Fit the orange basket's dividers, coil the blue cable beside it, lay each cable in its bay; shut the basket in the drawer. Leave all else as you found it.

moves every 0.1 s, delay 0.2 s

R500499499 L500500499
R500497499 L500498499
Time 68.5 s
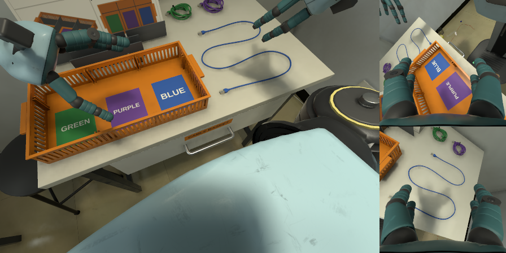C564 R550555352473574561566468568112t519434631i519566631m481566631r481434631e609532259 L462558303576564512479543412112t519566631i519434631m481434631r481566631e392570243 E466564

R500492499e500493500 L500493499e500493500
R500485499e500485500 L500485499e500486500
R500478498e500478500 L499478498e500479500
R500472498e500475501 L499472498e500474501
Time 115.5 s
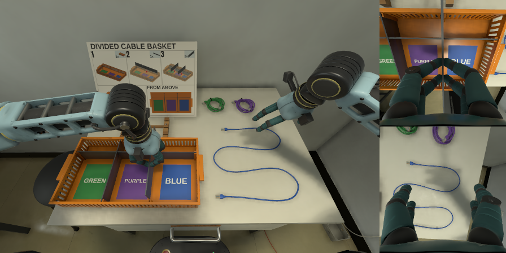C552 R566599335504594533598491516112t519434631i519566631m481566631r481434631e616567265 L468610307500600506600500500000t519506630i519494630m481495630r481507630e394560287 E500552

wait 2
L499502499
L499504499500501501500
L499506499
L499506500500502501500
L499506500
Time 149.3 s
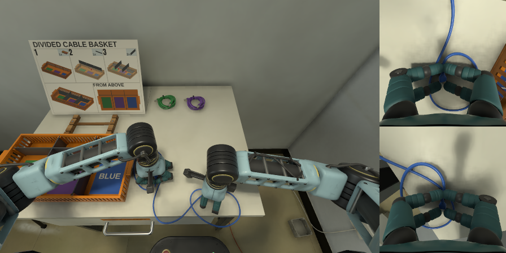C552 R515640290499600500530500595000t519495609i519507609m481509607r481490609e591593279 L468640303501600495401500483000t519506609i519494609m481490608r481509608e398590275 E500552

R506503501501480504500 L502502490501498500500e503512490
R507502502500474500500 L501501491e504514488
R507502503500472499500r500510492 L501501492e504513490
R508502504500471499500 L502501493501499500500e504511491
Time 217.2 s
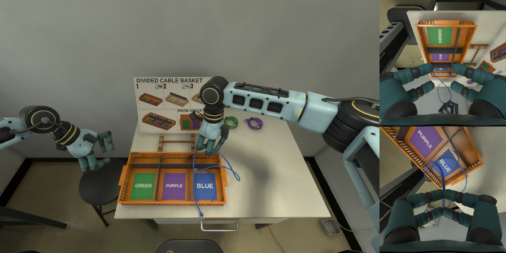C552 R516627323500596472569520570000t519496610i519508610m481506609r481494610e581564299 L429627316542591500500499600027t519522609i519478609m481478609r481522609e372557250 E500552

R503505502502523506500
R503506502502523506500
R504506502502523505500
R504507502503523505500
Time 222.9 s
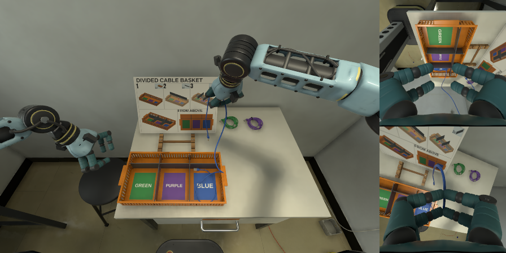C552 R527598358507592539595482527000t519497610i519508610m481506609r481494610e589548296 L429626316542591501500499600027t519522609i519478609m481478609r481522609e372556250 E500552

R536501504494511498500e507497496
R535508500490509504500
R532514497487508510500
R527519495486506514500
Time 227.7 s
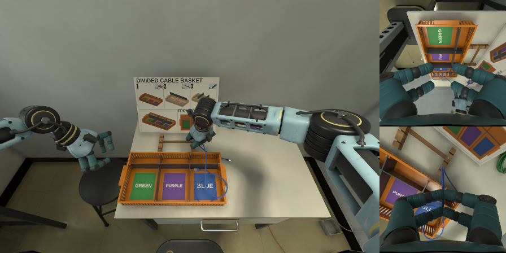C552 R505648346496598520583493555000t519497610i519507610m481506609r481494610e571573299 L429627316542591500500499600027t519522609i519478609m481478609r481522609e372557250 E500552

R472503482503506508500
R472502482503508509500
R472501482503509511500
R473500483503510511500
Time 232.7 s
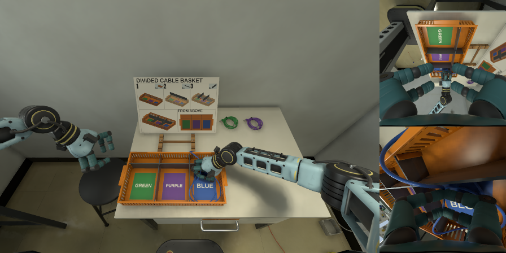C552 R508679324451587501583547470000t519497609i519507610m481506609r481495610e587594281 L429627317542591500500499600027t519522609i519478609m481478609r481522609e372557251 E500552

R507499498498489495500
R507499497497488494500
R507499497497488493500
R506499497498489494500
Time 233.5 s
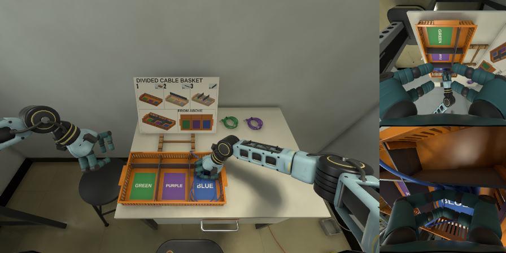C552 R511679323462592488592537488000t519497609i519507610m481506609r481495610e583592284 L429627317542591500500499600027t519522609i519478609m481478609r481522609e372557251 E500552

R501500500507500497500
R500501500515500495500
R499502500520499494500e509495499
R498502499522499495500
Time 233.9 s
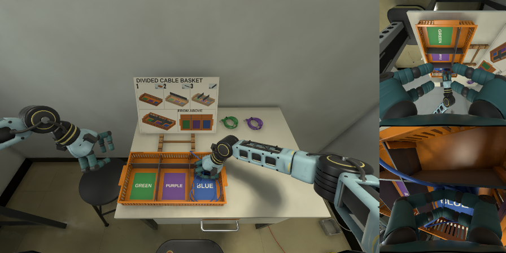C552 R511680323465593495593534490000t519497609i519507610m481506609r481495610e584592284 L429627317542591500500499600027t519522609i519478609m481478609r481522609e372557250 E500552

R497502499522498496500
R497501499521498496500e505511486
R499501499514499498500
R500500499508500499500
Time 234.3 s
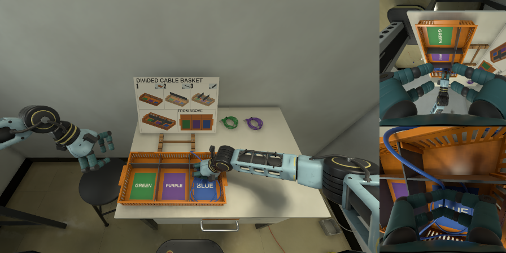C552 R510681324470594519595530501000t519497609i519507610m481506609r481495610e587592282 L429627317542591500500499600027t519522609i519478609m481478609r481522609e372557251 E500552

hold
hold
R501499499500500500500
hold
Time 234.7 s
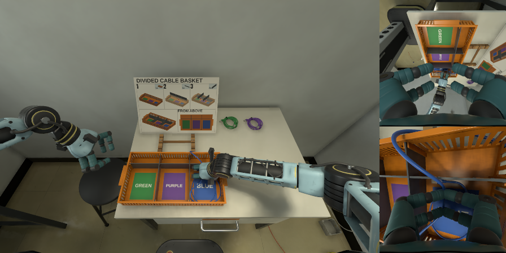C552 R510681324471592525596529503000t519497609i519507610m481506609r481495610e587594280 L429627317542591500500499600027t519522609i519478609m481478609r481522609e372557251 E500552

hold
Rt500508494r500512490
Rt500502496i500492493m500494494r500506493
Rt500492499i500503497m500505498r500495498
Rt500486500i500511499m500512500r500487499
R500500499t500487501i500512501m500513501r500487501
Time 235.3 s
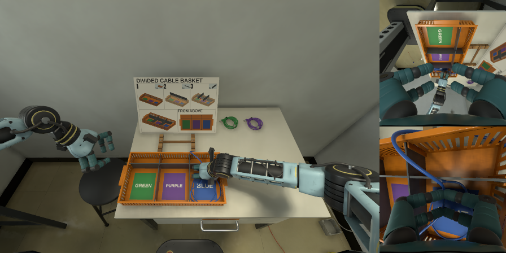C552 R510681324471592525596529503000t519495608i519507609m481506608r481494609e587594280 L429627317542591500500499600027t519522609i519478609m481478609r481522609e372557251 E500552

Rt500491501r500489501
Rt500496500r500495500
Ri500502500r500498500
hold
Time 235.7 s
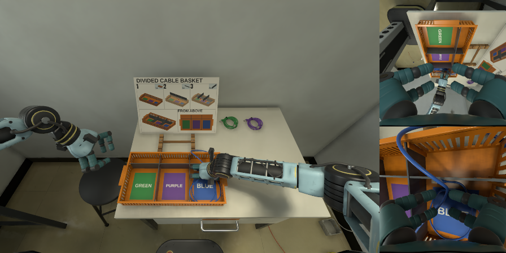C552 R510681324471592525596529503021t519481609i519518609m481519609r481481609e587594280 L429627317542591500500499600027t519522609i519478609m481478609r481522609e372557251 E500552

hold
hold
hold
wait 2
R502491497500499499500e505501496
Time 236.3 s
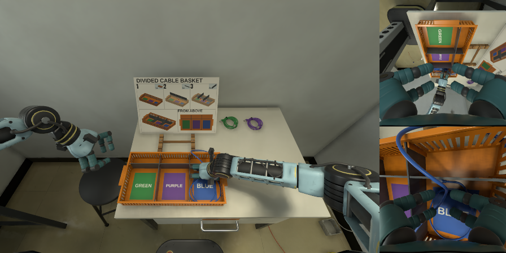C552 R510681324471592525596529503022t519481609i519519609m481519609r481481609e587594280 L429627317542591500500499600027t519522609i519478609m481478609r481522609e372557251 E500552

R504481494500498498500e509501493
R507470493500495496500e513499492
R510463494501491494500e514492496
R511461496501480492500
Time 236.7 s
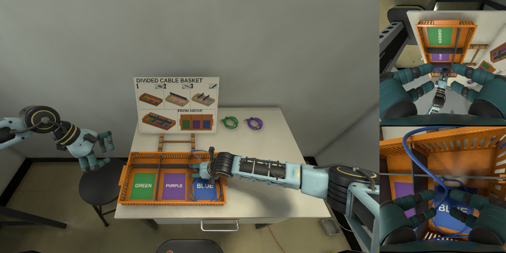C552 R512673322473593524596526507022t519481609i519519609m481519609r481481609e590594278 L429627317543591500500499600027t519522609i519478609m481478609r481522609e372557251 E500552

R511464498501470491500
R512470499501463491500
R513474500501460492500
R515478502501459493500
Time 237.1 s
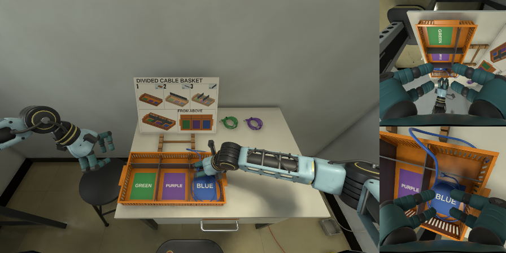C552 R515663322476595518592517535022t519481609i519519609m481519609r481481609e595588280 L429627317542591500500499600027t519522609i519478609m481478609r481522609e372557251 E500552

R517482504501459494500
R518485506501458495500
R518487507502459495500e504480509
R518488508503459495500e502483508
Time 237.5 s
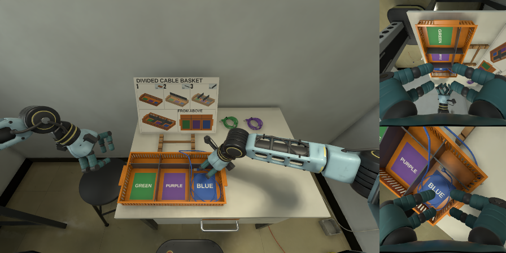C552 R520656323477597508564509576022t519481609i519519609m481519609r481481609e597581283 L429627317542591501500499600027t519522609i519478609m481478609r481522609e372557251 E500552

R518489509503459496500e502486506
R519490509503459496500e501489505
R518491509503460497500e501490504
R516492507503466498500e501491503
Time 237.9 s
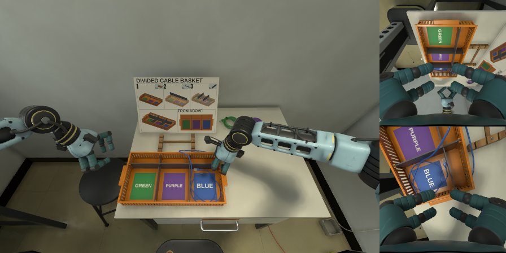C552 R528651326481598500512503599022t519481609i519519609m481519609r481481609e599575285 L429627317542591500500499600027t519522609i519478609m481478609r481522609e372557251 E500552

R512494505502474498500
R508496503501485499500
hold
hold
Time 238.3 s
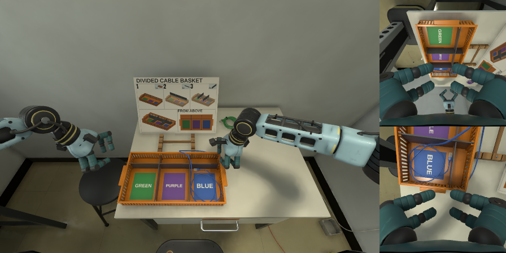C552 R531650328483598497484501599022t519481609i519519609m481519609r481481609e599573285 L429627317542591500500499600027t519522609i519478609m481478609r481522609e372557251 E500552

hold
hold
R504500503501489498500t500495500i500505500m500505500r500495500
R507501507502478496500
R511502511503465494500
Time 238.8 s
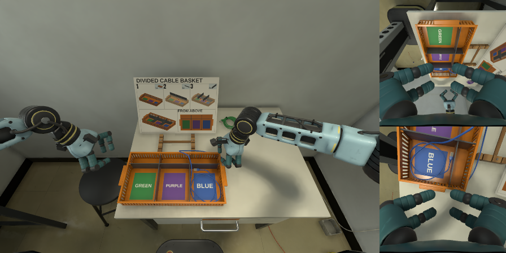C552 R532650328483598496482501598022t519481609i519519609m481519609r481481609e599572286 L429627317542591500500499600027t519522609i519478609m481478609r481522609e372557251 E500552

R513503514504457493500
R514505515505452493500
R514506515506451494500e491494509
R513506514506450496500
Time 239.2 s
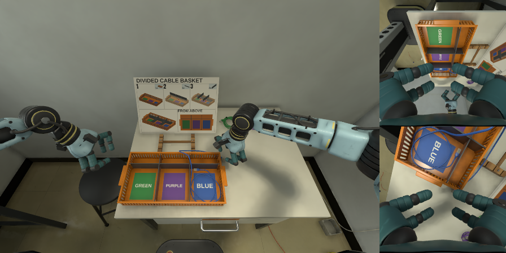C552 R536651333492600494442500581031t519476609i519524609m481524609r481476609e595572289 L429627317542591500500499600027t519522609i519478609m481478609r481522609e372557251 E500552

R512507513505450497500
R511507513504449498500
R511508512503449499500
R510509511502449500500
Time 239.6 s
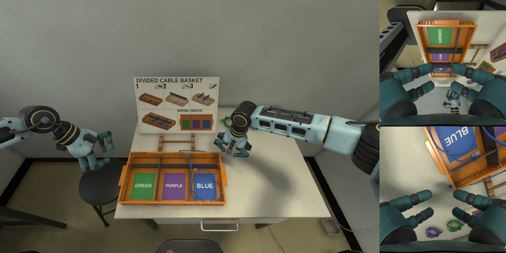C552 R541653339499600499403500525032t519476609i519524609m481524609r481476609e593570291 L429627317542591501500499600027t519522609i519478609m481478609r481522609e372557250 E500552

R509511510501449500500
R508513510501449500500e492500505
R507514510501450500500
R507515510501450500500
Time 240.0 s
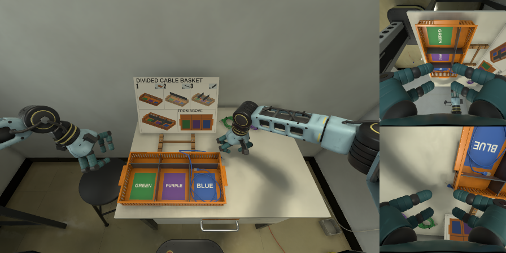C552 R544657343500600500407499462032t519476609i519524609m481524609r481476609e591571292 L429627317542591501500499600027t519522609i519478609m481478609r481522609e371557250 E500552

R506516508500449500500
R506517508500449500500
R505517507501450500500
R505516505501458500500
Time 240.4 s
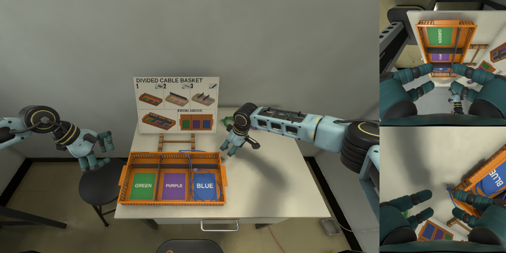C552 R546663347499600499447499415032t519476609i519524609m481524609r481476609e588573293 L429627316542591501500499600027t519522609i519478609m481478609r481522609e372557250 E500552

R503512504501468500500
R502507502501481500500
hold
hold
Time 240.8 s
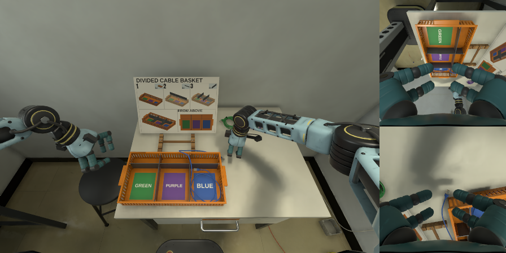C552 R547668349500600499488499401032t519476609i519524609m481524609r481476609e585576293 L429627316542591501500499600027t519522609i519478609m481478609r481522609e372557250 E500552

hold
hold
R501505498500499500500t500499500i500501500
R501512498500498500500
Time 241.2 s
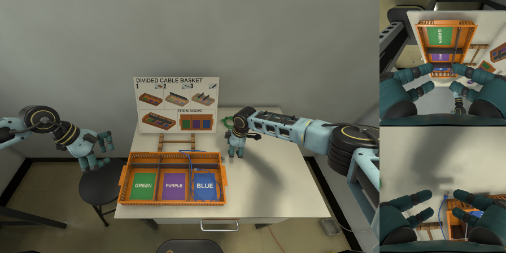C552 R547668349500600500490500401032t519476609i519524609m481524609r481476609e585576293 L429627316542591500500499600027t519522609i519478609m481478609r481522609e372557250 E500552

R500519497500496500500
R500524497501495500500e486510502
R500526497501494500500e484512501
R501527497501494499500
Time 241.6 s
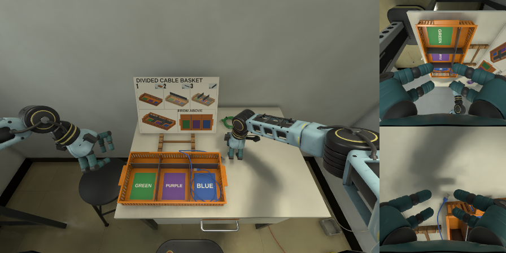C552 R547676348500600500495500400033t519475609i519525609m481524609r481476609e582579293 L429627316542591501500499600027t519522609i519478609m481478609r481522609e372557250 E500552

R498527497501495500500
R495526498501495500500
R493522498501496500500
R492518498
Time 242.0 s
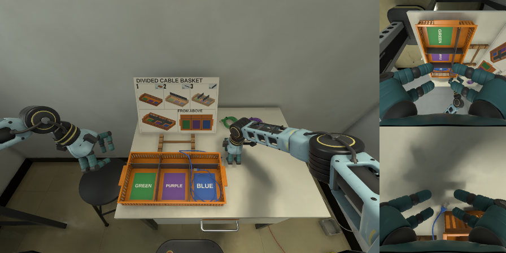C552 R546686348500600500502500400033t519475609i519525609m481524609r481476609e575585293 L429627316542591501500499600027t519522609i519478609m481478609r481522609e372557250 E500552

R494513499
R496509499
hold
hold
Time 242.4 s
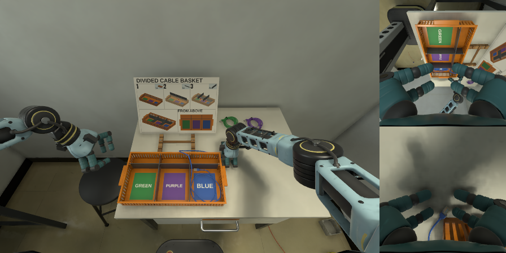C552 R544690348500600500503500400033t519475609i519525609m481524609r481476609e569589292 L429627316542591500500499600027t519522609i519478609m481478609r481522609e372557250 E500552

R500500498500499500500
Rm500501500
hold
Rr500499500
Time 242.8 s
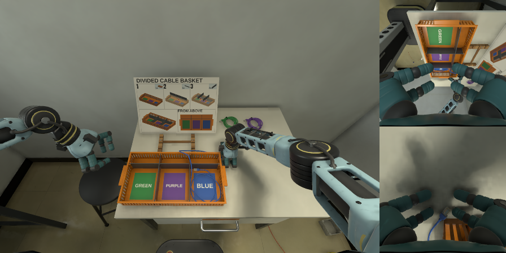C552 R543691348500600500504500400033t519475609i519525609m481525609r481476609e569589292 L429627317542591500500499600027t519522609i519478609m481478609r481522609e372557250 E500552

R501500499m500501501
hold
Ri500500501
Rt500505500i500495500m500495500r500505500
R499500500
R497501501t500505500i500495500r500505500
R497501501t500505500i500495500m500495500r500505500
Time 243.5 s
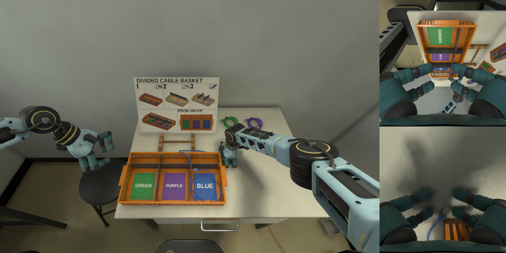C552 R543691348500600500504500400027t519479609i519522609m481522609r481478609e568589292 L429627317542591501500499600027t519522609i519478609m481478609r481522609e372557251 E500552

R498501502t500505500i500495500m500495500r500505500
R500501503t500505500i500495500m500495500r500505500
R501500503t500505500i500495500m500495500r500505500
Rt500504501i500496501m500496501r500504501
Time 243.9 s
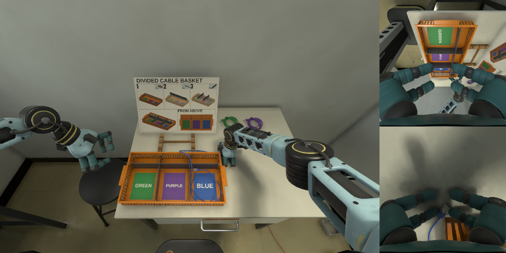C552 R542691349500600500504500400015t519485609i519516608m481516609r481484609e565590292 L429627317542591501500499600027t519522609i519478609m481478609r481522609e372557251 E500552

R501500500t500504501i500496501m500501501r500499501
Rt500505500i500495500
Rt500505500i500495500r500498500
Rt500505500i500495500m500501500
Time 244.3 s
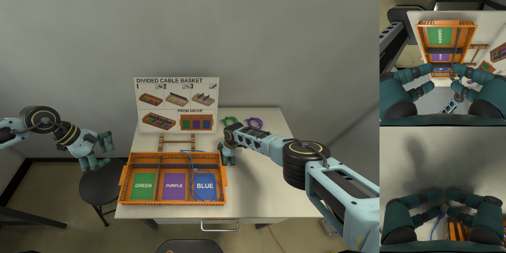C552 R542691350500600500504500400003t519491609i519510609m481515609r481485609e565590292 L429627317542591501500499600027t519522609i519478609m481478609r481522609e372557251 E500552

Rt500504500i500495500
Rt500501499i500499499m500498499r500502499
Rt500502497i500495496m500494496r500507496
Rt500505495i500491492m500489493r500511493
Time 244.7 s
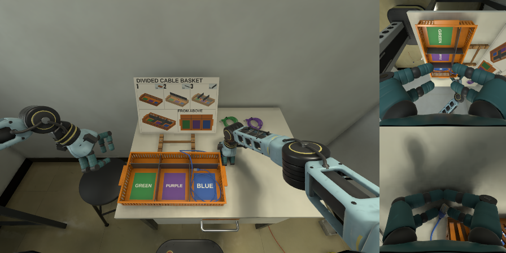C552 R542691350500600500504500400000t519494609i519507609m481516609r481485609e565590292 L429627317542591501500499600027t519522609i519478609m481478609r481522609e372557251 E500552

Rt500506495i500490492m500489493r500511493
Rt500506496
Rt500506496i500491493m500493496
Rm500494497r500508495
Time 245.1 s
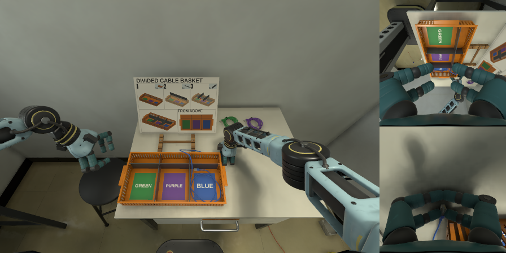C552 R542691350500600500504500400000t519495607i519506607m481509605r481490606e564590292 L429627316542591500500499600027t519522609i519478609m481478609r481522609e372557250 E500552

hold
hold
Rt500505496i500492494m500495498r500507495
Rt500501499i500497498m500500501r500502498
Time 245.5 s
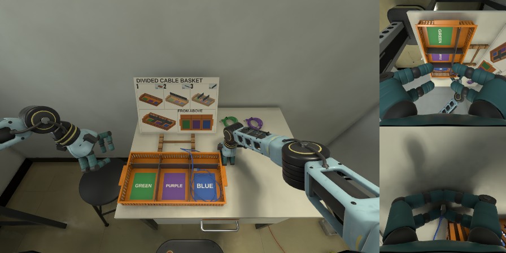C552 R542691350500600500504500400000t519495607i519506607m481509605r481490607e564590292 L429627316542591500500499600027t519522609i519478609m481478609r481522609e372557250 E500552

Rt500499500i500501500m500503503r500499500
R503495499501501501500t500498501m500503503
R505490500501502502500i500501500r500499500
R505490500
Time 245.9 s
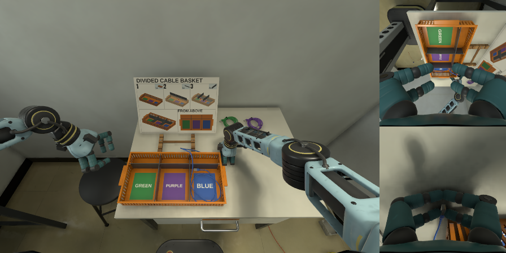C552 R543690350499600501503501400000t519493608i519507608m481511607r481488608e565590292 L429627316542591500500499600027t519522609i519478609m481478609r481522609e372557250 E500552

Rt500501499i500499499m500499499r500501499
Rt500504497i500494495m500494496r500506496
R501499499t500507494i500490492m500491493r500510493
Rt500505496i500492494m500493495r500507495
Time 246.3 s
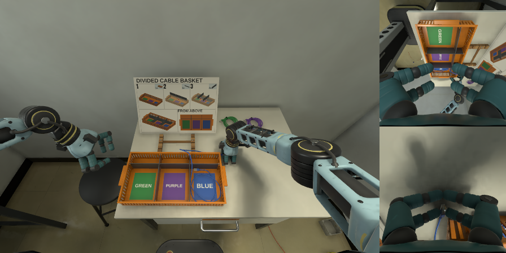C552 R543688350498600501502501400000t519494607i519506607m481510607r481490607e569588293 L429627316542591500500499600027t519522609i519478609m481478609r481522609e372557250 E500552

R501499499501500500500t500501500i500498499m500499500r500502500
Rt500498501i500502501m500503502r500498501
Rt500498501i500502501r500498501
hold
